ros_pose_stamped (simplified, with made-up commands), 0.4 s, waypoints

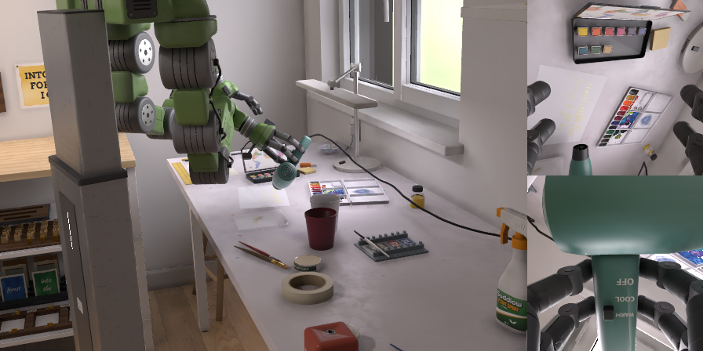R 507 46 153, 63 -54 -56, 27 82 -50, 29, tips 18 -22 146, 18 23 146, -18 23 146, -18 -22 146. L 517 381 208, 43 -27 -86, 89 -3 45, 109, tips 19 63 147, 18 -62 147, -18 -63 146, -18 63 147. Base. Camera -527 -1574 649, 48 84 -27, 86 -51 -5
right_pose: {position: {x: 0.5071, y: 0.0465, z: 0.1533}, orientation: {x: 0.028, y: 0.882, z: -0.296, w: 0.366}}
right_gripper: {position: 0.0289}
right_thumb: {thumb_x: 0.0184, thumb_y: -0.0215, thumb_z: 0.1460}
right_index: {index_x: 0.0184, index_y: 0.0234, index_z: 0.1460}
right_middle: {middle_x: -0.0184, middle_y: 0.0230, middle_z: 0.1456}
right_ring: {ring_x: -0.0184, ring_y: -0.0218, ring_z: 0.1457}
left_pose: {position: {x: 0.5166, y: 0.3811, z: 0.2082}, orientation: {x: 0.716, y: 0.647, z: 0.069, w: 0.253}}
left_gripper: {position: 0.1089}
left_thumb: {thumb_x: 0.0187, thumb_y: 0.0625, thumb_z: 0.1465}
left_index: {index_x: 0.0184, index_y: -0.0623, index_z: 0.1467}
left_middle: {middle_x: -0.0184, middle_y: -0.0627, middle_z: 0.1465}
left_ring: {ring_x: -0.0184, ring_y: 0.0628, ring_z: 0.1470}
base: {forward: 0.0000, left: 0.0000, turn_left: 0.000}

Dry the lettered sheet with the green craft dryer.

right_pose: {position: {x: 0.5002, y: 0.0332, z: 0.1542}, orientation: {x: 0.027, y: 0.882, z: -0.297, w: 0.366}}
right_gripper: {position: 0.0142}
right_thumb: {thumb_x: 0.0184, thumb_y: 0.0107, thumb_z: 0.1308}
right_index: {index_x: 0.0184, index_y: -0.0244, index_z: 0.1175}
right_middle: {middle_x: -0.0184, middle_y: -0.0238, middle_z: 0.1148}
right_ring: {ring_x: -0.0184, ring_y: 0.0234, ring_z: 0.1177}
left_pose: {position: {x: 0.5164, y: 0.3812, z: 0.2082}, orientation: {x: 0.716, y: 0.647, z: 0.069, w: 0.253}}
left_gripper: {position: 0.1090}
left_thumb: {thumb_x: 0.0186, thumb_y: 0.0627, thumb_z: 0.1465}
left_index: {index_x: 0.0184, index_y: -0.0627, index_z: 0.1467}
left_middle: {middle_x: -0.0184, middle_y: -0.0626, middle_z: 0.1462}
left_ring: {ring_x: -0.0184, ring_y: 0.0631, ring_z: 0.1469}
base: {forward: -0.0002, left: -0.0002, turn_left: 0.000}
